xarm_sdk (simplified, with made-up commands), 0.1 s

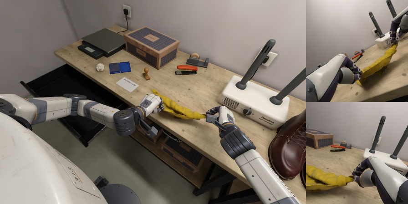R 613 -181 991, 27 50 -82, 95 0 31, 0, tips 15 43 124, 23 53 125, 6 54 125, -10 43 56, -22 42 51. L 517 16 983, 57 -9 -82, -82 -9 -57, 0, tips 14 -40 125, 24 -48 125, 6 -49 126, -11 -43 56, -22 -42 51. Base. Camera 166 -186 1510, 52 37 -77, 61 -79 3
right.set_servo_cartesian([612.8, -180.6, 990.8, 159.4, -28.4, 100.2])
right.set_gripper_position(0)
right.move_thumb(15.3, 42.7, 123.5)
right.move_index(23.0, 53.3, 125.2)
right.move_middle(5.7, 53.6, 124.7)
right.move_ring(-10.2, 42.7, 55.9)
right.move_little(-21.9, 41.8, 50.9)
left.set_servo_cartesian([517.0, 16.2, 983.5, -145.3, -7.1, -89.0])
left.set_gripper_position(0)
left.move_thumb(14.2, -40.1, 125.3)
left.move_index(24.2, -48.1, 125.0)
left.move_middle(6.3, -49.2, 125.9)
left.move_ring(-10.5, -42.7, 55.8)
left.move_little(-22.0, -41.5, 51.0)
base.move(0.0, 0.0, 0.0)

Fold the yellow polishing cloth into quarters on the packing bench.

right.set_servo_cartesian([612.0, -179.5, 997.5, 159.5, -28.4, 100.2])
right.move_thumb(16.4, 51.5, 120.1)
right.move_index(22.2, 49.7, 123.3)
right.move_middle(5.7, 48.9, 121.8)
right.move_ring(-10.3, 42.9, 55.6)
right.move_little(-21.5, 41.7, 51.3)
left.set_servo_cartesian([522.7, 24.3, 992.8, -147.1, -8.0, -89.9])
left.move_thumb(16.6, -54.8, 119.8)
left.move_index(21.7, -41.3, 122.5)
left.move_middle(5.6, -43.0, 122.6)
left.move_ring(-10.3, -42.7, 55.9)
left.move_little(-21.3, -40.7, 51.6)
base.move(0.0, 0.2, 0.0)
